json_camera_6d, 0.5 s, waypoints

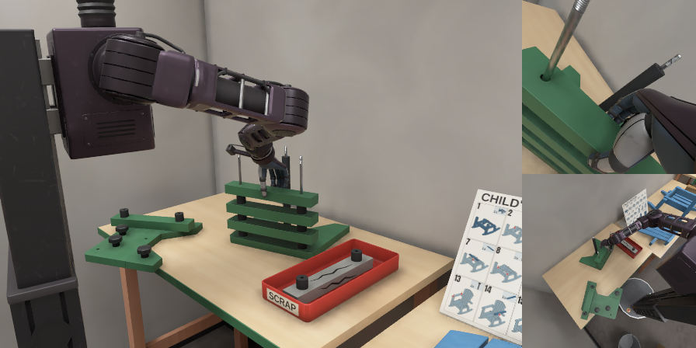R 25 47 1270, 4 97 24, 49 -23 84, 43, tips 12 10 105, 18 66 105, 3 66 106, -11 66 102, -23 63 91. Base. Camera 1290, -4 -97 -26
{"arm": {"position": [0.025, 0.047, 1.270], "rotation": [-0.869, -0.084, 0.488, 0.494, -0.227, 0.839], "gripper": 0.043, "thumb": [0.012, 0.010, 0.105], "index": [0.018, 0.066, 0.105], "middle": [0.003, 0.066, 0.106], "ring": [-0.011, 0.066, 0.102], "little": [-0.023, 0.063, 0.091]}, "base": [0.000, 0.000, 0.000]}

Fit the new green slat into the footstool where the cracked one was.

{"arm": {"position": [0.025, 0.051, 1.271], "rotation": [-0.869, -0.084, 0.487, 0.493, -0.228, 0.840], "gripper": 0.030, "thumb": [0.012, 0.009, 0.105], "index": [0.018, 0.065, 0.105], "middle": [0.003, 0.065, 0.106], "ring": [-0.011, 0.065, 0.102], "little": [-0.023, 0.062, 0.091]}, "base": [0.000, 0.000, 0.000]}
